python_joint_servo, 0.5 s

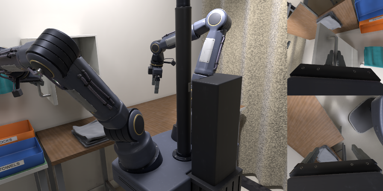R joints 15 -3 26 117 -23 61 -34, 362 -216 361, 18 0 -98, -80 58 -15, 110. L joints -64 -20 -78 95 15 56 -73, 457 350 480, 64 -56 -53, 66 75 1, 12. Torso joints 591. Base. Camera -521 578 665, 75 -60 -28, -64 -77 -6
right.servo_j([0.254, -0.057, 0.461, 2.042, -0.399, 1.070, -0.597])
right.gripper.move(0.110)
left.servo_j([-1.114, -0.354, -1.353, 1.658, 0.262, 0.984, -1.279])
left.gripper.move(0.012)
torso.move(0.591)
base.move(0.000, 0.000, 0.000)

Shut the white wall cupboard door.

left.servo_j([-1.033, -0.339, -1.233, 1.731, 0.272, 0.936, -1.242])
left.gripper.move(0.009)
